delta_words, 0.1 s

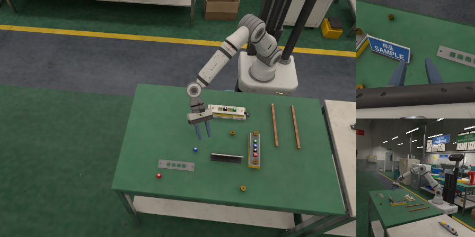R 129 1088 619, 23 67 -70, -95 0 -32, 36. Base. Camera 1206, 0 83 55, 100 0 0

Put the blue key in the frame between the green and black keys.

R left 35 down 24 near 4 tipnear 1 ccw 6 tipleft 1 B500500500
